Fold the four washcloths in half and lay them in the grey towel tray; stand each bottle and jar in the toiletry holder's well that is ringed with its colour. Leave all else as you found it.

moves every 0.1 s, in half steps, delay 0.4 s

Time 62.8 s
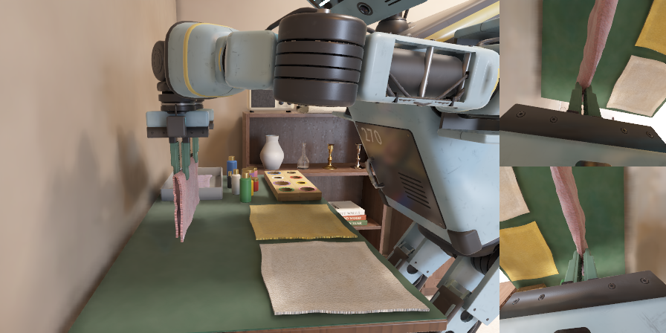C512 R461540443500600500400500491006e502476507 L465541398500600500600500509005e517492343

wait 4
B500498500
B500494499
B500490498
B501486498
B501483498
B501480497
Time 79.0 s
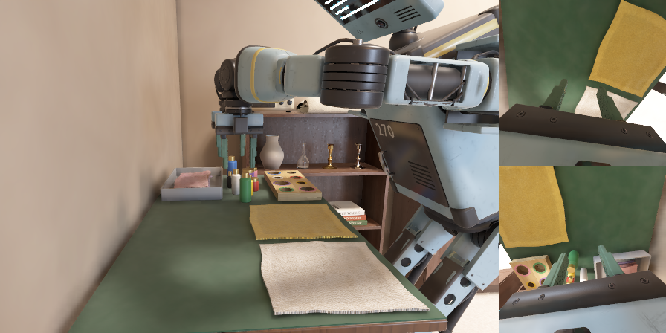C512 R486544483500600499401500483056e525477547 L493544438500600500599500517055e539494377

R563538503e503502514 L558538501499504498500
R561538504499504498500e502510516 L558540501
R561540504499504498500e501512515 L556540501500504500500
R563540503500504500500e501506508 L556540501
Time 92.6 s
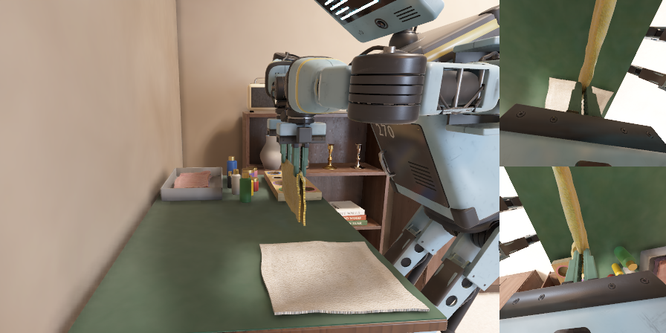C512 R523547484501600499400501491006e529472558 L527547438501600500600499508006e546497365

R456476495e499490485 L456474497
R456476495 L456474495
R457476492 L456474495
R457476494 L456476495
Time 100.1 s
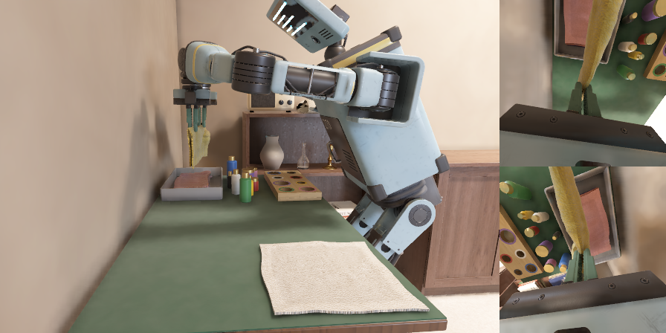C512 R450528549496600500400496499006e503471606 L451528504496600500600504501006e499487446

R473516520498498507500 L480516520498498507500
R476516521500498506500 L480516520500498506500
R475516520500498506500e499504503 L478516521500498506500
R475514520500498506500 L478514521500498506500
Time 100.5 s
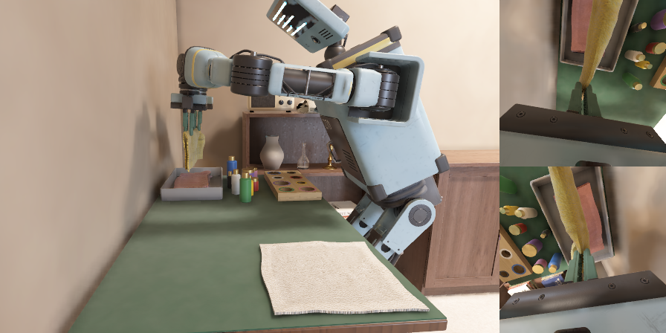C512 R445532553492600500400492497006e503474609 L446532509492600500600508503006e498488451

R475514520500498506500 L480514520500498506500
R474514522500498506500 L480514522501498508500
R474516522500498506500 L478516521500498506500
R475516520500498506500 L478516521500498506500
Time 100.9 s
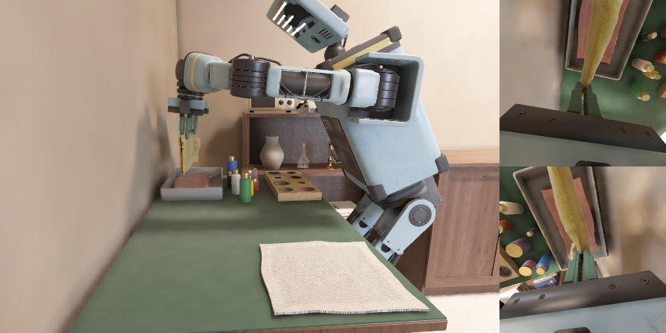C512 R440536558487599499401487496006e503475610 L441536513488599499599512504006e497490457

R475516520498498507500 L480516520500498506500
R475516520498498507500 L480516520500498506500
R476516521500498506500 L478514521498498507500
R475516520500498506500 L480516522498498507500
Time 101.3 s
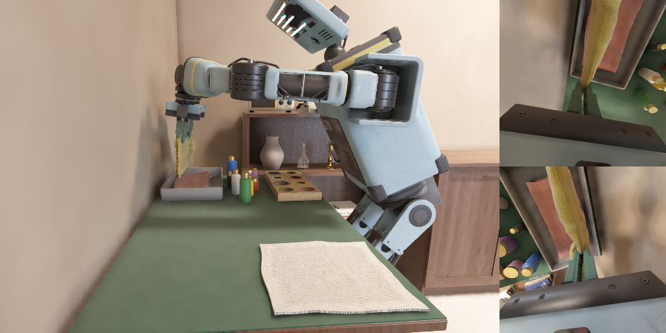C512 R434539563483599499402483494006e503478611 L436539518483599499598517506006e497491463

R478518516500498506500 L483518519500498506500
R481520513 L486522514
R490528508 L490526508501500504500
R497532503e500510500 L498532505
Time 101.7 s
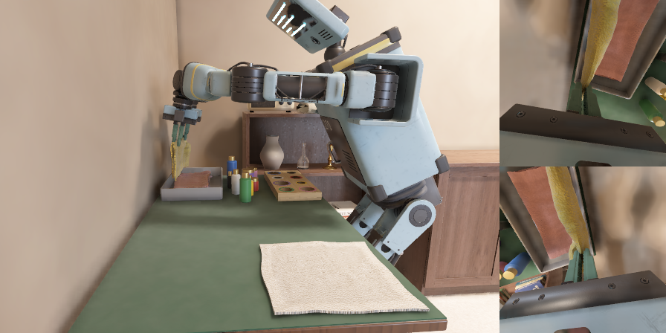C512 R429542567478598498403478493006e502481612 L432542522479598498597521507006e497493470

R503532501 L503532501
R509530501 L506530500
R518530502 L515528501
R524524502 L524524502
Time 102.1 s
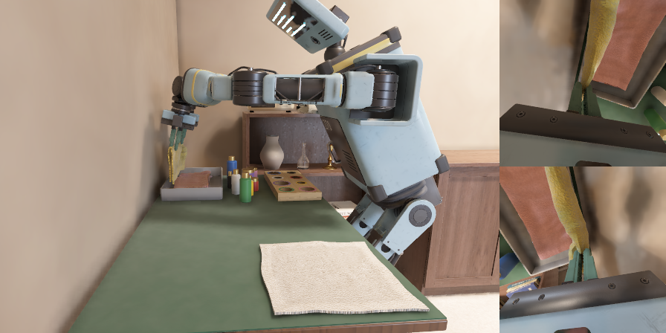C512 R425548570476597498403476492006e502484612 L429548525476597498597524508006e498496472

R527520503 L528520501
R529520502 L528520501
R529522502 L529522502499500498500
R526522501 L527524503
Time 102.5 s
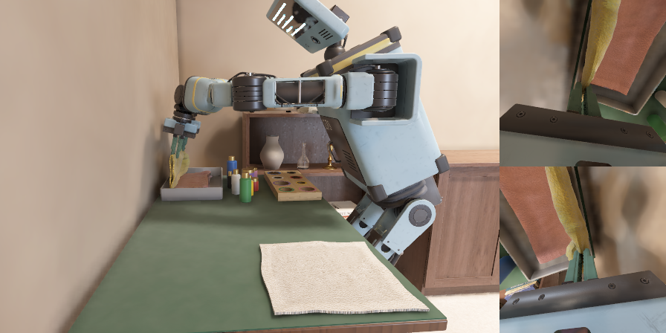C512 R428554570476597498403476492006e503486615 L432554525476597498597524508006e497499469

R527522503 L526524501
R527524503e507496514 L526524501
R527524503499500498500e503500509 L526524501499500498500
R526524501499500496500 L527524503501500496500
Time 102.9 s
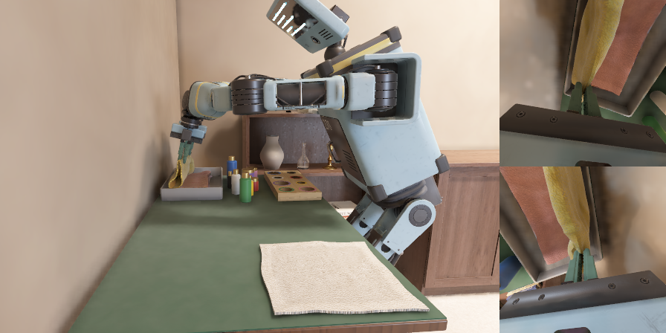C512 R434559570476597498403476492006e504487620 L438559526476597498597524508006e497501465

R529528502501500496500 L527524503
R527524503501500496500 L527524503501500496500
R526524501 L526524501
R526524501501500496500 L526524501501500496500
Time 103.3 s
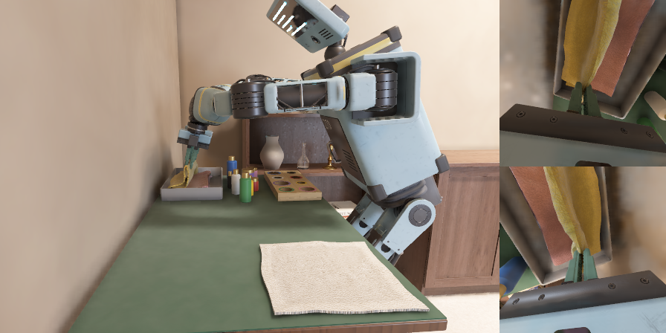C512 R440564571477597498403477492006e506488623 L444564526477597498597523508006e497504463

R526524501 L527524503
R527524503501500497500 L526524501
R525522504501500497500 L524522502499500498500
R522518503499500496500 L522520501501500496500
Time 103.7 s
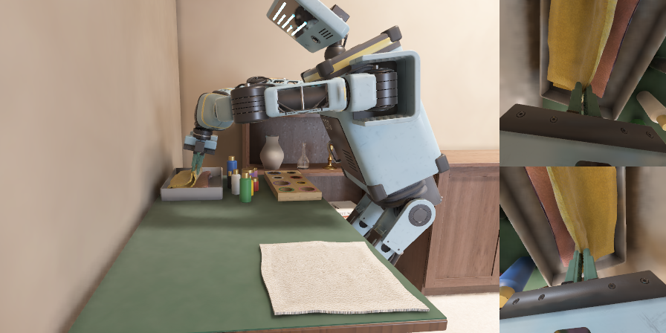C512 R446569571479598498403479492006e506490625 L449569527480598498598521508006e498506461

R517516500 L518516502
R513512502501500497500 L513512502
R507506502 L509506501499500498500
hold
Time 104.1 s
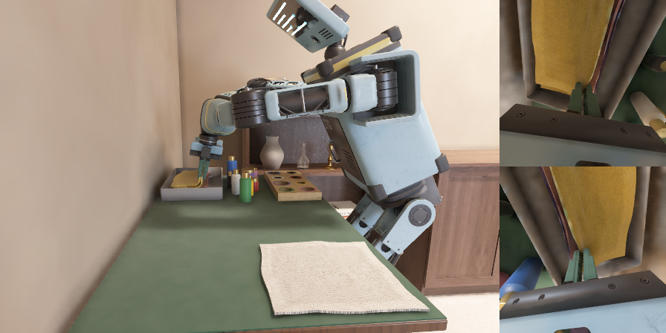C512 R451574572482598499402482492006e507492627 L455574527481598498598519508006e498509460

L500500500
hold
hold
hold
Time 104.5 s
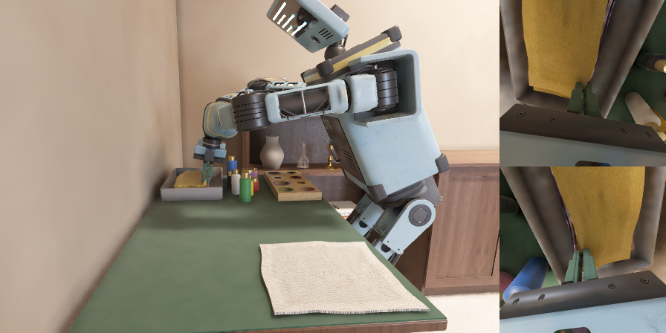C512 R453576572483599499402483492006e507492627 L457576527483598499598517508006e498510459

hold
L499500498
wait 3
R504496499500500500510 L504496501500498500510
R506494500498498501520e504486505 L507492502500498500520
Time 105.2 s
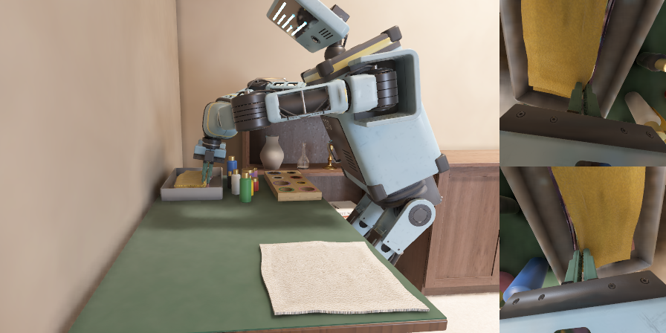C512 R453576572483599499402483492006e507492627 L457576527483599499598517508006e498510459

R509494501e505486507 L507492502
R509494501501500502508e505492507 L509496501500500500504
R507496502e501498502 L508496499
R504490501e501498502 L504490501
R506486500e505494507 L504484501
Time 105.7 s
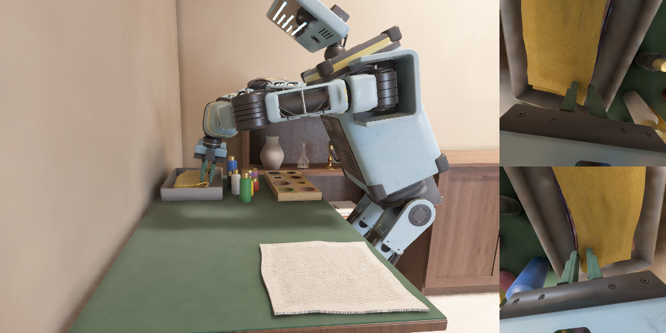C512 R454575572483598498402482491026e508490628 L458575527483599498598517509026e498509459

R506476500e504486505 L506476500
R506468498 L506468498
R502462495499500498505 L502462495500500500506
R498454490501500496500 L498456490501500497500
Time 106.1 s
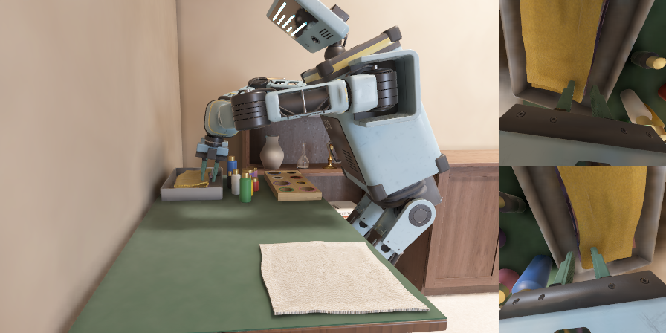C512 R456574572482598498402482491031e509489629 L460574527483599498598517509029e498508458

R499452485502500493509 L496452484500500494506
R496450476501500491500 L496450478501500491500
R495450470501500491504 L496450472501500491505
R496450465501500491500e488472466 L495450463501500491500
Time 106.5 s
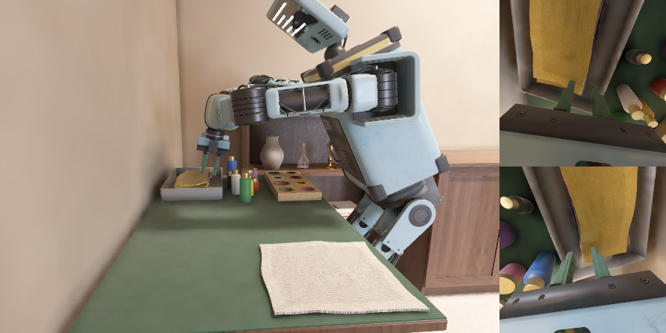C512 R457566571483598498402483492036e509485630 L461566527483599499598517509036e498504456

R495452462501500491504 L495452462501500491504
R493456458501500491500 L494456460501500491500
R493462458501500491504 L493462458499500492504
R493464456500500494500 L493464456499500492500
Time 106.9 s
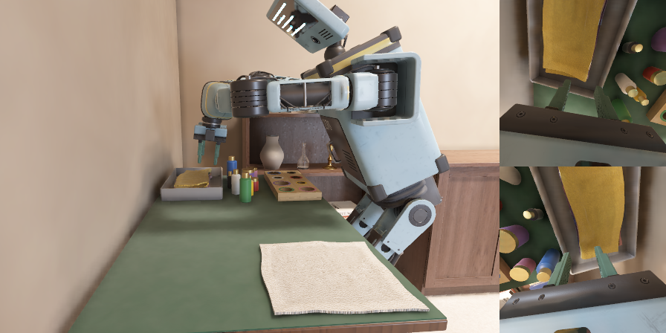C512 R456555566489599499401489491045e507480624 L460555521489599499599511509045e498499451

R493468456500500494500 L493470456501500491500
R495478462500500494500 L493478462502500493500
R495486470501500496500 L494484470501500496500
R496494484501500497500 L497494486
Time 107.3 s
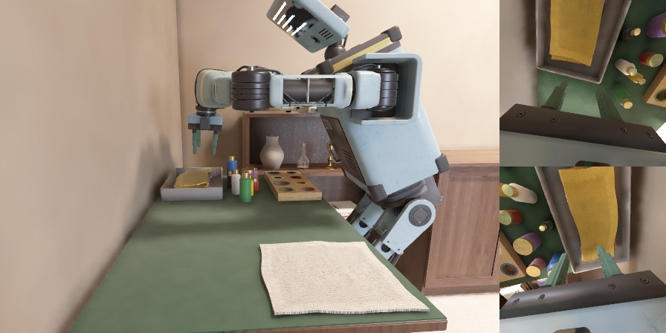C512 R454546557495600500400495491053e504477615 L458546512495600500599505509053e499495445

R499498496500500500503 L501498496499500498503
hold
hold
hold
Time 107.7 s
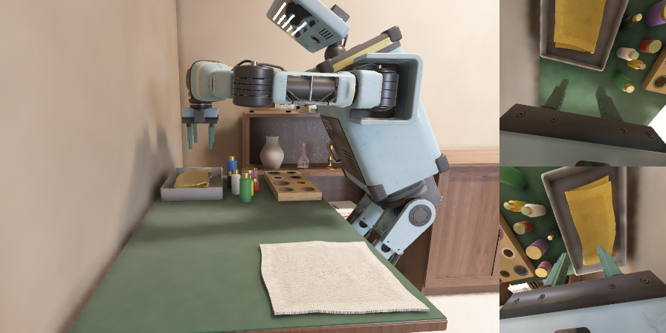C512 R453541549499600500400499491053e502477608 L457541505499600501600500509053e500494441

hold
B500501500
B499504501
B497507501
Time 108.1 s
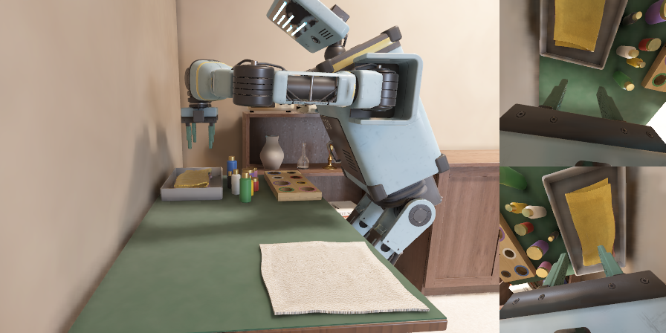C512 R453541549499600500400499491056e502477608 L457541504500600500600500509056e500494441

B496511502
B495515502
L499500498 B493519503
B492522503
B491525504
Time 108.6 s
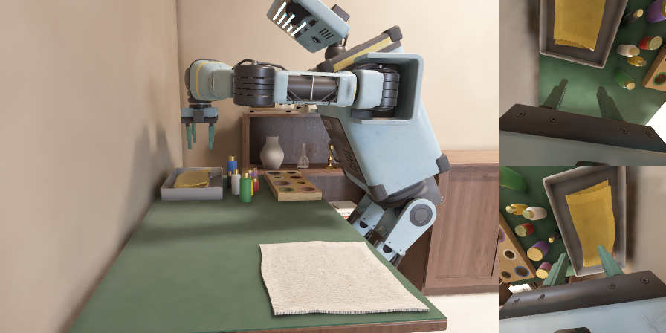C512 R454542547499600500400499491056e503477605 L458541502500600500600500509056e501494438

B490528504
B489530504
B489533505
B488534505
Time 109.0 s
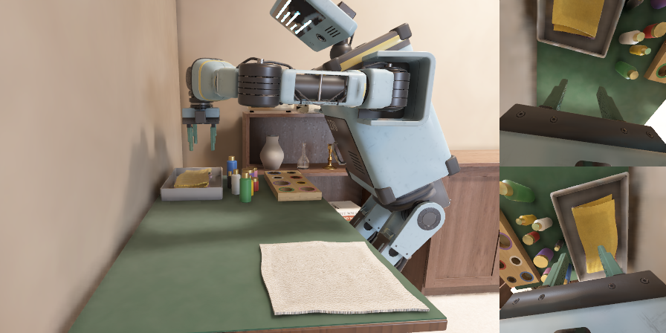C512 R456542539499600500400499490056e505477598 L461541494500600500600500510056e504494431

B487536505
B487537506
B487538506
B486538506
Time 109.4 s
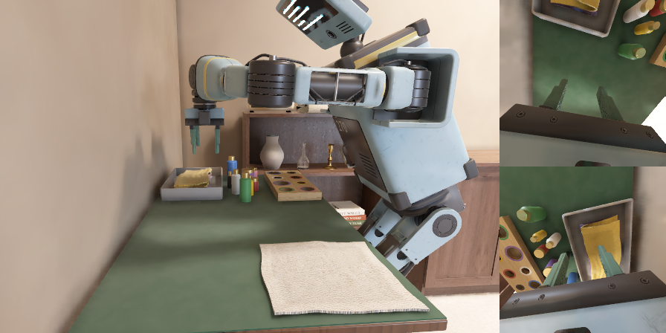C512 R461541521499600500401499489056e509477579 L466541477500600500599500511056e511494413

B486538506
B487538506
B487537505
B487536505
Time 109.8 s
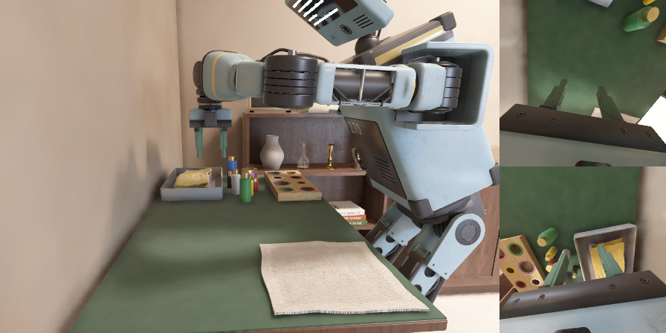C512 R467541503499600500401499487056e514477561 L473541458500600500599500513056e519494395

B488535505
B489532505
B490529505
B490527504
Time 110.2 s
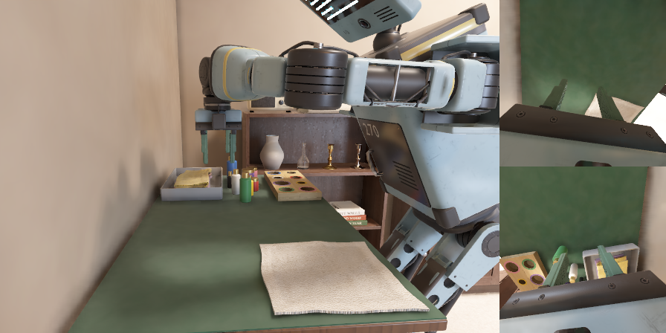C512 R474542484499600500401499485056e520477543 L480541439500600500599500515056e527494377

B491525503
B492522503
B494518503
B495514503
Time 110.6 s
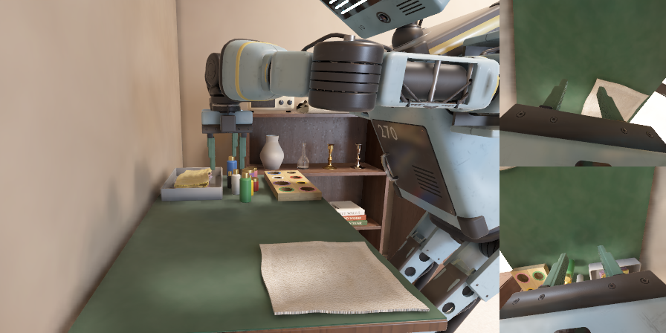C512 R479541468499600500401499484056e524477529 L486541424500600500599500516056e534494363

B496510502
B498507501
hold
hold
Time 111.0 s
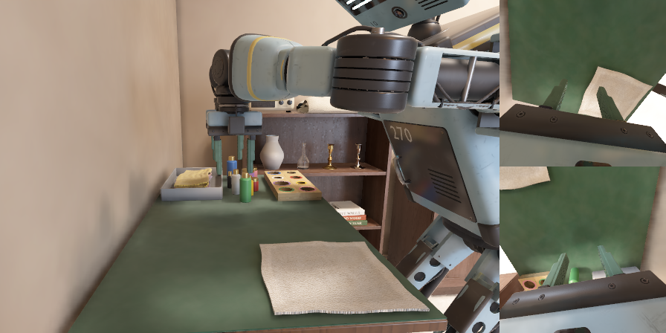C512 R483541458499600500401499483056e527477520 L490541414500600500599500517056e538494354

hold
hold
hold
hold
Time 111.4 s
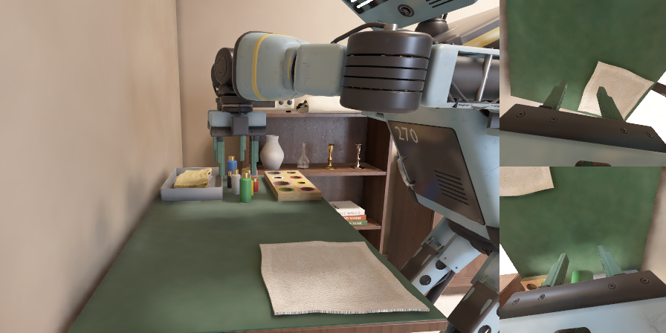C512 R484541455499600500402499483056e527477518 L491541411500600500598500517056e539494352

hold
hold
R510506492 L510506492
R522512484 L519512482
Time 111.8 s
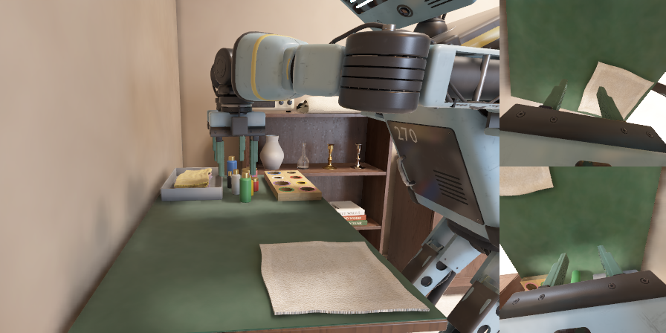C512 R484541456499600500402499483056e527477518 L491541411500600500598500517056e539494352

R533518473500502500500 L528518473500502500500
R540522469 L535522466
R547528464500502500500 L541528462500502500500
R550530461500502500500 L545530460500504500500
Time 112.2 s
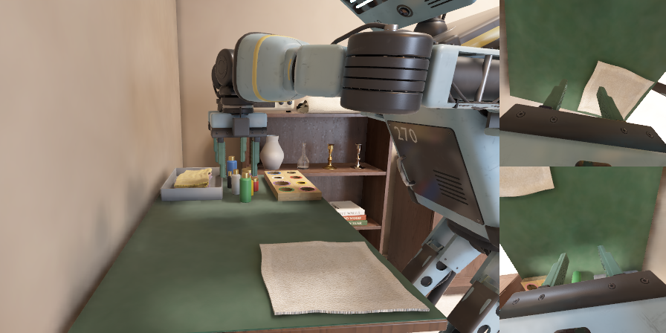C512 R486543454499600500402499483056e527477518 L493543410500600500599500517056e540495349

R552532460500504500500e496504478 L546530458
R553530459e497500474 L546530456499502498500
R553530458501502497500 L546532456499502498500
R552530460501502497500 L546532458500504500500
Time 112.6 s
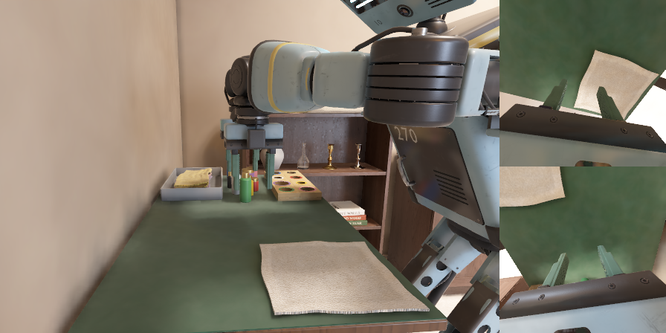C512 R495548446499600500401499484056e526479515 L502548402500600500599500515056e545498338

R552530460500502500500 L546530458
R553530459500502500500 L546530458
R553530459500504500500 L546530458499502498500
R551530458e500506460 L546530458499504498500
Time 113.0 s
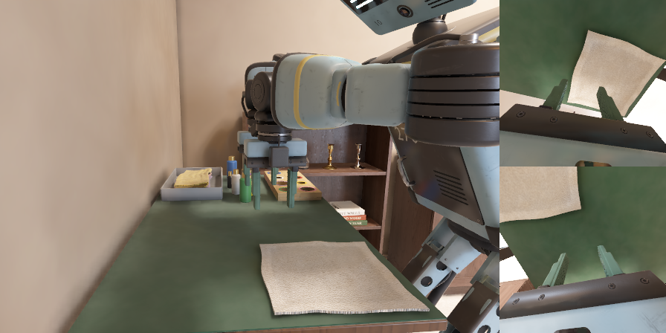C512 R507555437500600500401500487056e526480509 L512555392500600500599500513056e553501327

R553532458499502498500 L546532456
R553530459499502498500 L546532456500502500500
R552532460500502500500 L546532458500502500500
R548532462500504500500 L545530460500504500500
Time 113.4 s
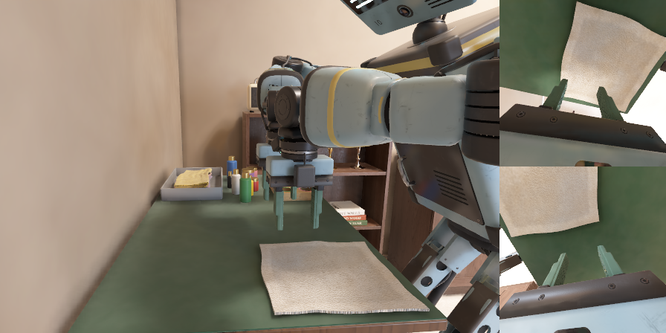C512 R518562428499600500401499489056e525482500 L523562383500600500599500511056e562504318

R545536467 L540536462
R535542473 L532544470
R521548482e504522471 L521550482
R512550491 L510550492e508512497
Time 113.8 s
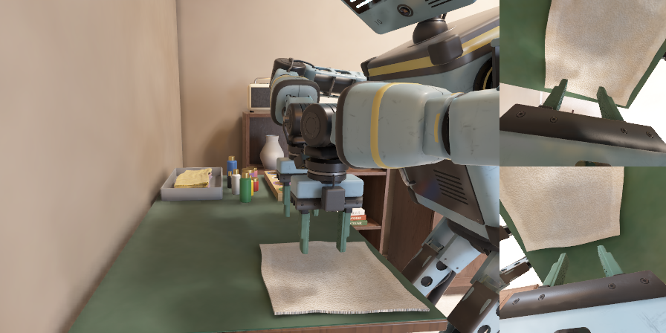C512 R530569419500600500400500491056e526486491 L533568374500600500600500509056e574506310

R505542496 L503542497
R500534500 L499532498
R498518501 L500518500
L500506500
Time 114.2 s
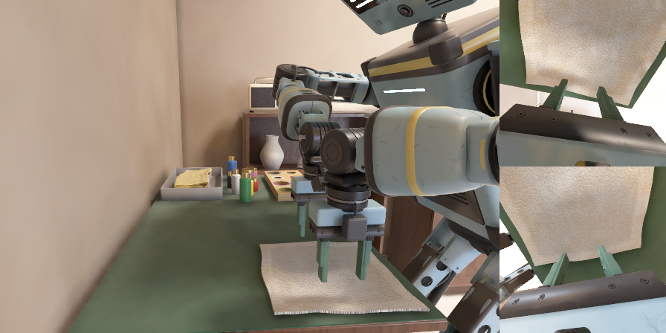C512 R535579415500600500400500491056e527492484 L538579369500600500600500509056e579509307

hold
hold
hold
R500502500 L500502500
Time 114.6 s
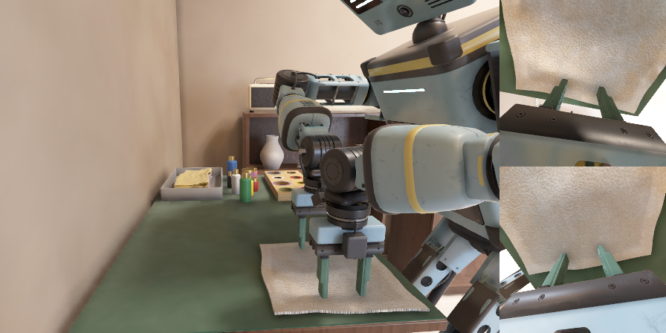C512 R535583415500600500400500491056e527495483 L538583369500600500600500509056e579511307

R500506500 L500504500
R500506500 L500506500
R500506500 L500506500
R500506500 L500506500
R500506500500500500494 L500506500500500500494
R500504500
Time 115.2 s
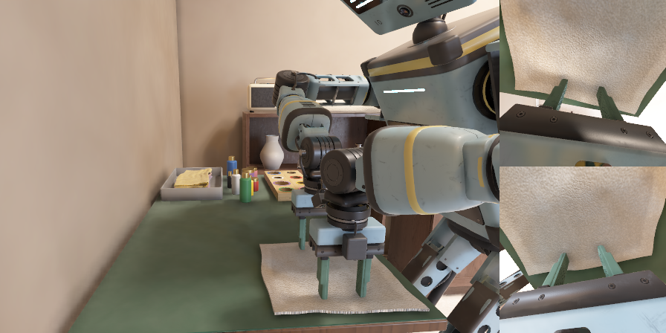C512 R535584415500600500400500491056e527495483 L538584369500600500600500509056e579511307

R500506500 L500502500500500500492
L500502500500500500490
L500504500
L500506500500500500510
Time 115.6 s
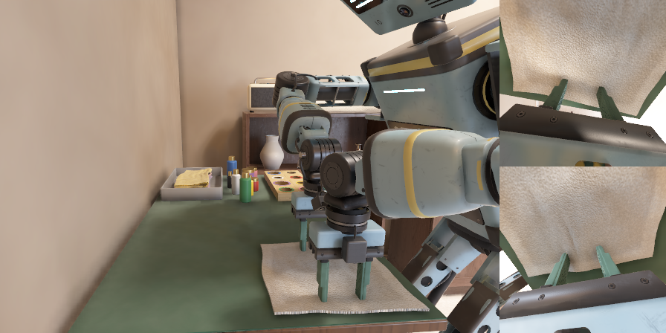C512 R535585415500600500400500491050e527496483 L538585369500600500600500509050e579512307

R500506500
hold
R500504500500500500492 L500504500500500500493
L499506498
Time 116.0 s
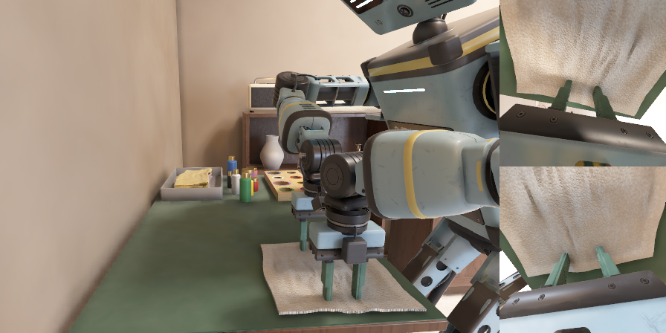C512 R535585415500600500400500491050e527496483 L538585369500600500600500509048e579512307

hold
R500506500
R500506500500500500495 L499506498500500500494
hold
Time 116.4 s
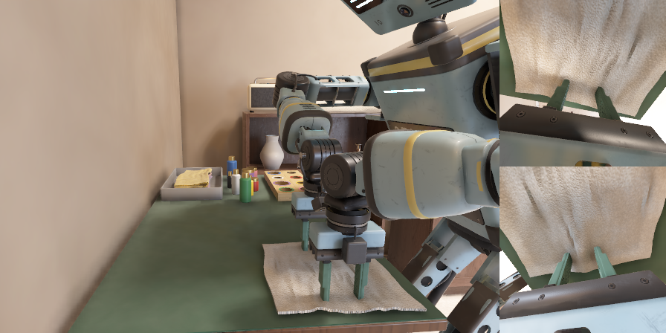C512 R535585415500600500400500491042e527496483 L538585369500600500600500508043e579512307

R500506500500502500494 L500504500499500498494
R500504500
R500504500500500500494 L499506498500500500494
R500506500
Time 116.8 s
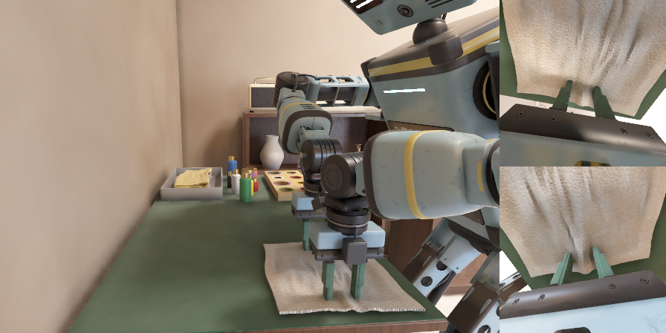C512 R535585415500600500400500491038e527496483 L538585369499600500600501508037e579512307

R500506500500500500494 L502506499500500500494
hold
R498506501502500499494 L499506498500500500494
hold
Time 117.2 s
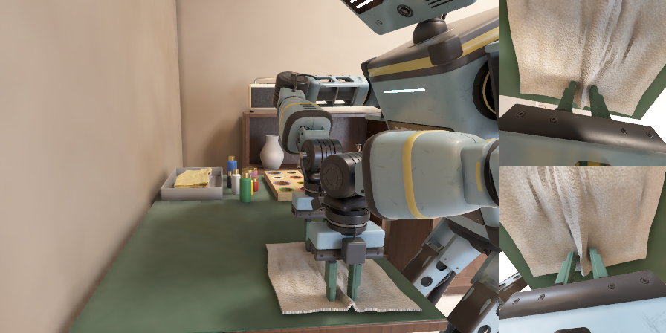C512 R535585415500600500400500492027e527496483 L538585369500600500600500508026e579512307

R500504500500500500493 L499506498499500498494
hold
R501506502500500500497 L499504498500500500496
hold
